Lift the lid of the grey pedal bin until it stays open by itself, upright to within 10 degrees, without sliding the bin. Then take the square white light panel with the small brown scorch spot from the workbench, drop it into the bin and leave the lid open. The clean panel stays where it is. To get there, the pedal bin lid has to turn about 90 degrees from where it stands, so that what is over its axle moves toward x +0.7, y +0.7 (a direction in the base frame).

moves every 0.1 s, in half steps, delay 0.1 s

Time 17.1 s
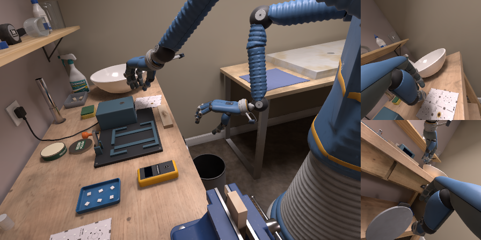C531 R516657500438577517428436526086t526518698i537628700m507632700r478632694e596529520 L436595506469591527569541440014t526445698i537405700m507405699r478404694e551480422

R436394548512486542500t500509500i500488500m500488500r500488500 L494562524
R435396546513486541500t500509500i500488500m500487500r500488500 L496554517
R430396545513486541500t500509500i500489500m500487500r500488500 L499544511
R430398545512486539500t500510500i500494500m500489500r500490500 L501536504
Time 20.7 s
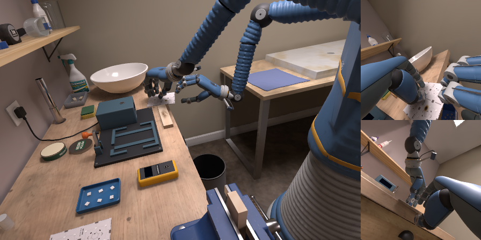C531 R487618516407534510466406504044t527540698i537609700m507610700r478611694e598528523 L454610515467590528568543441012t525444698i537405700m507405699r478404694e564488435

hold
R486496496t500505500i500495500m500495500r500495500 L506470498t503507502e466482468
R468498496 L506434495e459450448
R448498494500500503500t500505500i500495500m500495500r500495500 L504400486e452422426
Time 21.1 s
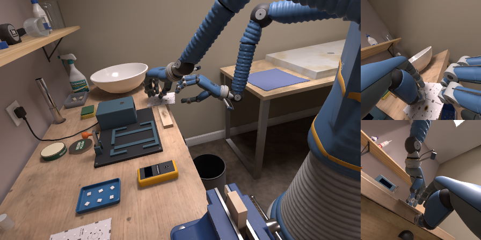C531 R486618517407534510466406504039t527542698i537607700m507608700r478608694e597528522 L455609515468591527568542440016t527448699i537405700m507405699r478405694e563484432

R440496493t500505500i500495500m500495500r500495500 L502384475t499498499e450412411
R441494494t500504500i500495500m500495500r500495500 L505384462t498495499e453412406
R445496493t500504500i500495500m500495500r500495500 L506386454e464418410
R456496494t500504500i500494500m500495500r500495500 L506388448t499497499e478422417
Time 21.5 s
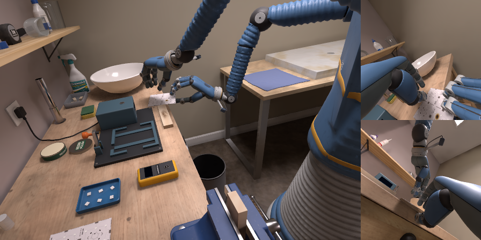C531 R476618516406533510467406504027t527548698i537600700m507601700r478602694e596533519 L455592511467590527568543441016t527447699i537405700m507405699r478405694e559467420

R468496496t500505500i500495500m500495500r500495500 L506392448e486430423
Rt499505500i500494500m500495500r500495500 L506406454e489444434
Rt499505500i500494500m500495500r500495500 L505426465e489462449
Rt500505500i500494500m500495500r500495500 L503454479e487484469
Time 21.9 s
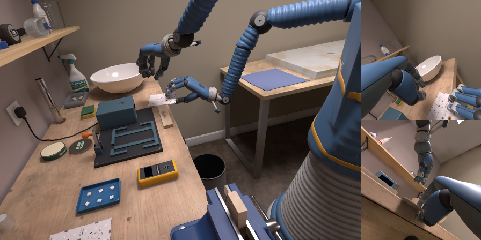C531 R470618515406533510467406504017t527552698i537595700m507596700r478597694e595534517 L455576503467590528568543441013t527445698i537405700m507405699r478405694e560456411

Rt500505500i500494500m500495500r500495500 Le483502486
Rt500505500i500494500m500495500r500495500
Rt500505500i500494500m500494500r500495500
R502496499t500505500i500499500m500494500r500495500
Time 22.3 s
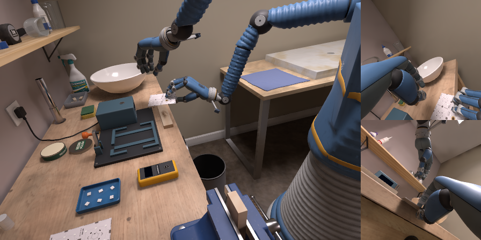C531 R470618515406533510467406504005t527558698i537588700m507590700r478591694e595534517 L456571501468591528568542440014t527445698i537405700m507405699r478405694e560453406

Rt500502499i500496498m500499499r500492500
Rt501507497i500494497m500499498
Rt501512496i500491497m500498498r500498499
Rt501514495i499491497m500497498r500498499
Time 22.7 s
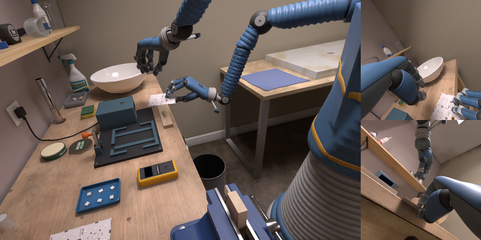C531 R470618515406533510467406504002t526559698i537586700m507588700r478584694e595534517 L456571501468591528568542440014t527445698i537405700m507405699r478405694e560452406

Rt501513496
Rr500498499
hold
Rr500497499
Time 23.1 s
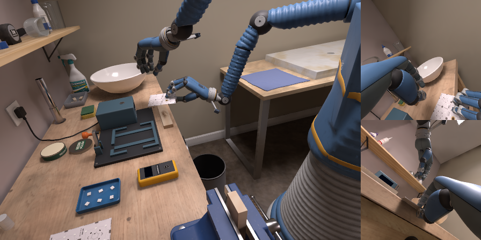C531 R470618515406533510468405504000t526561697i537586700m507587699r478584694e595535517 L456571501468591528568542440014t527445698i537405700m507405699r478405694e560452406

hold
R506492501
R511480501
R527466504500502497500
R549456509499502496500
R577456512499502493500
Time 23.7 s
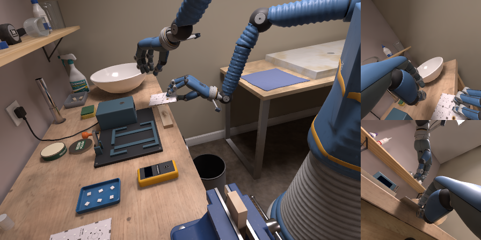C531 R474615516406534511467406504000t526561697i537585700m507586698r478583694e596529519 L455571501468591528568542440014t527445698i537405700m507405699r478405694e560452406

R604464515500500490500
R622478516500500487500
R632494515499500486500
R624520509499500483500m500499500r501497499
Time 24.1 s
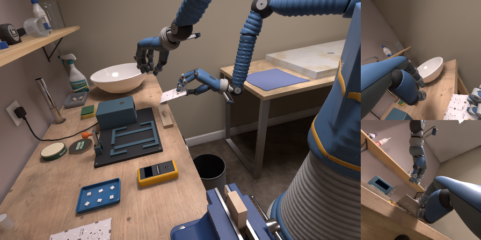C531 R490611518409539512461408504000t526562697i537585700m507586698r478583694e598518523 L456571501468591528568542440014t527445698i537405700m507405699r478405694e560452406

R609554500499502477500
R586586491500502472500
R563610482497504468500
R546622477499504467500
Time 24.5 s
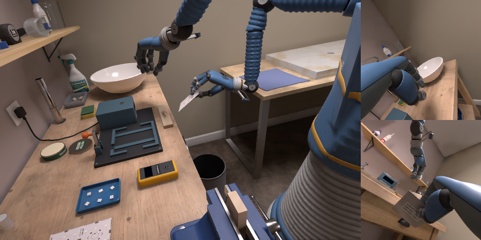C531 R509623518416553513447415506000t526562697i537586700m507586698r478583694e601514527 L456571501468591528568542440014t527445698i537405700m507405699r478405694e560453406

R538628474499504467500e491552492
R536626475500504466500
R538626474499504467500
R538624474500504466500
